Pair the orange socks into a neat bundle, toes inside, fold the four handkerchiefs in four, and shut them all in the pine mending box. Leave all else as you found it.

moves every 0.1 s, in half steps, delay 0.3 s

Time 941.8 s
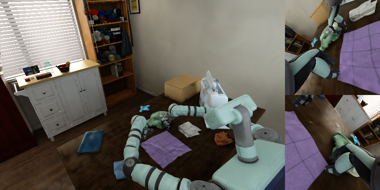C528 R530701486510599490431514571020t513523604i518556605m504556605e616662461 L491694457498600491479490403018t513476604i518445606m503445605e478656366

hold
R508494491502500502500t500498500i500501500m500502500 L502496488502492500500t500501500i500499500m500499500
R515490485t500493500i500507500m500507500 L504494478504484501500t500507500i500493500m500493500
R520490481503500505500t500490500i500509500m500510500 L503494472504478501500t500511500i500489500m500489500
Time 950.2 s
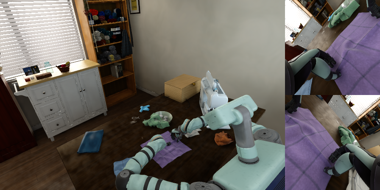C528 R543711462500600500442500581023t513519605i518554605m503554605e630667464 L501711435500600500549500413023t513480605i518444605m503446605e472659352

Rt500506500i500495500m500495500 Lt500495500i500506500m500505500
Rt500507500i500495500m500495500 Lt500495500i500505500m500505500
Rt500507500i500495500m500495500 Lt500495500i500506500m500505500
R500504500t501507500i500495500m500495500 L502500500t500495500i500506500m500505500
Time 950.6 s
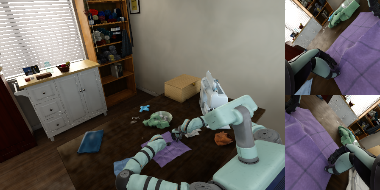C528 R543711462500600500442500581013t512522605i518549605m503548605e630667464 L501711435500600500549500413012t513475605i518448606m503452605e472659352

Rt501508499i500494499m500495500 L502502500t500494500i500507500m500505500
Rt501504499i500494498m500494500 Lt500493499i500507498m500506499
R502504498t501508498i500497499m500498499 Li500507498
Rt501512497i499495498m500497498 L500502498t500492498m500503499
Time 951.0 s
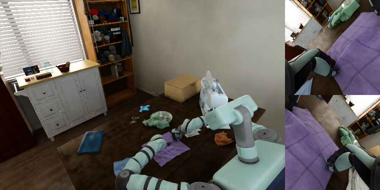C528 R543711462500600500442500581004t512527606i518543606m503543606e629667464 L501711436500600501549501413003t513471605i518454606m503457606e472659352

R502502498t501515496i499493498 L500500498t500487496i499506498m501504498
Lt500485495i498507497m501505497
Rm501497498
Rt501514496i498492497m501496498 Li499508497
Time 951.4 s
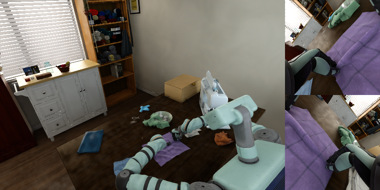C528 R543711462500600500441500581000t512529605i518542605m503540605e629667464 L501711436500600500549500413000t514470605i519459605m503460606e472659352

hold
R502504498
hold
R502502500 L502502500
hold
Lm500504498
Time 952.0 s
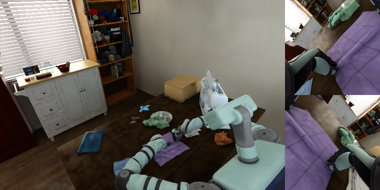C528 R543711462500600500441500581000t512530605i517542605m504540605e630667464 L501711435500600500549500413000t514469605i518459605m504460605e472659352

R502504498 L500500498
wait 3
R502502500
hold
L500502500
hold
hold
R502488500 L500486498
R502472500 L500470498
R500460498500502500500 L502456498
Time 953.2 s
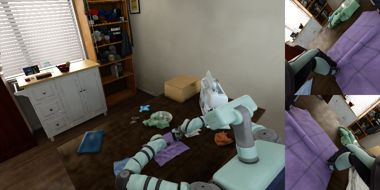C528 R543711462500600500442500581000t512530605i517542605m504540605e630667464 L501711436500600500549500413000t513469605i518459605m503460605e472659352

R501454496 L502452498
R502452498 L502450498
R502450498 L502448498
R503446496 L503446496
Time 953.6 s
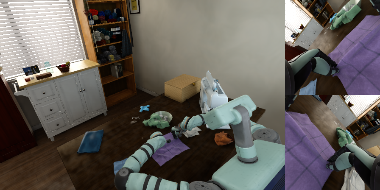C528 R543705462500600500442500582000t512530605i517541605m504540605e629664464 L500704436500600500549500413000t513469605i518459605m503461605e472656352

R505446493502500500500 L506444491502500502500
R511444486504500503500 L511442486504500503500
R514442478504500503500 L514442480504500503500
R517448475504500503500 L517450475504500503500
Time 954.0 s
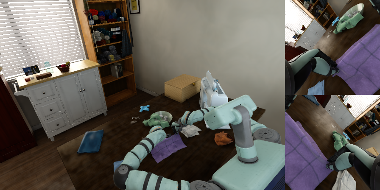C528 R543694462500600500442500582000t512530605i517541605m504540605e629658465 L501693435499600501550501413000t513469605i518459605m503461605e472650351

R520456471504500503500 L519458473504500503500
R520464469504500503500 L520464471504500503500
R521470467504500503500 L523468468504500501500
R523476466504500501500 L523474464504500501500
